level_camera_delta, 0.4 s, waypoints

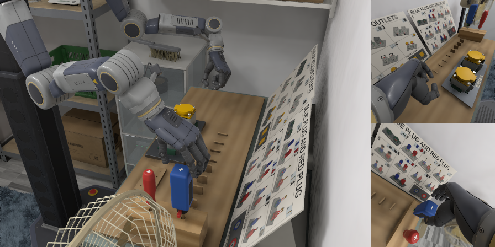R -14 491 587, 0 100 0, 95 0 -31, 60, tips 15 9 124, 21 84 125, 4 85 125, -12 86 122, -27 87 109. L 78 600 1129, -39 87 -31, -62 0 79, 6, tips 18 -32 107, 18 -62 108, 6 -44 74, -10 -40 66, -22 -39 59. Base. Camera 743, -1 55 83, 100 1 0

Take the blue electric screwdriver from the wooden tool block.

R501584504500500500501t500499500i500500500m500500500r500500500l500500500 L500500500500500500499t500500500i500500500m500500500r500500500l500500500 B500500500
